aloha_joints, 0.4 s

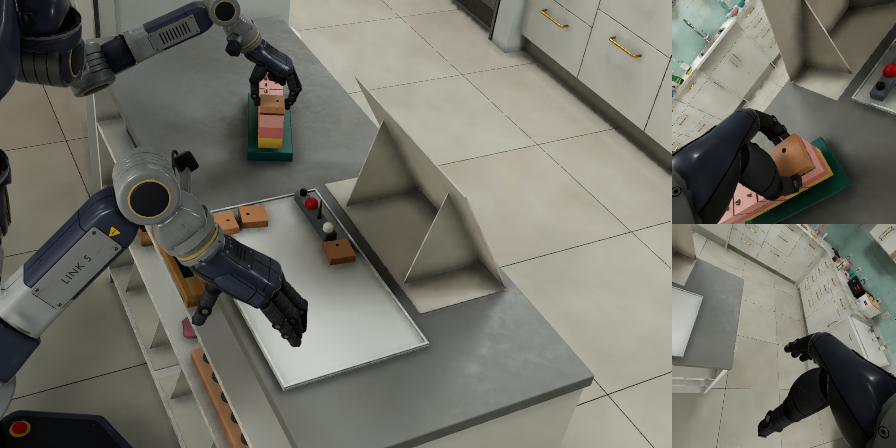R joints 71 90 -47 96 79 -98 20, 468 -362 361, 0 0 -100, 100 0 0, 96, tips 15 -12 123, 21 106 124, 4 106 125, -13 107 122, -28 104 102. L joints 86 58 -58 83 61 -76 -16, 461 532 131, 0 0 -100, -100 -6 0, 47, tips 15 -14 124, 24 -76 125, 6 -76 126, -10 -43 56, -22 -41 51. Torso joints 613. Base. Camera 505 -1142 1151, 6 78 -63, 100 0 9
[1.493, 1.007, -1.012, 1.442, 1.065, -1.329, -0.283, 0.49, 0.015, -0.014, 0.124, 0.024, -0.076, 0.125, 0.006, -0.076, 0.126, -0.010, -0.043, 0.056, -0.022, -0.041, 0.051, 1.240, 1.568, -0.827, 1.682, 1.386, -1.713, 0.352, 1.00, 0.015, -0.012, 0.123, 0.021, 0.106, 0.124, 0.004, 0.106, 0.125, -0.013, 0.107, 0.122, -0.028, 0.104, 0.102, 0.613, 0.000, 0.000, 0.000]

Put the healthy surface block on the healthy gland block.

[1.493, 0.999, -1.014, 1.439, 1.060, -1.323, -0.288, 0.53, 0.015, -0.011, 0.124, 0.024, -0.078, 0.125, 0.006, -0.078, 0.126, -0.010, -0.042, 0.056, -0.021, -0.041, 0.051, 1.240, 1.568, -0.827, 1.681, 1.386, -1.713, 0.352, 1.00, 0.015, -0.012, 0.123, 0.021, 0.106, 0.124, 0.004, 0.106, 0.125, -0.013, 0.107, 0.122, -0.028, 0.104, 0.102, 0.613, 0.000, 0.000, 0.000]
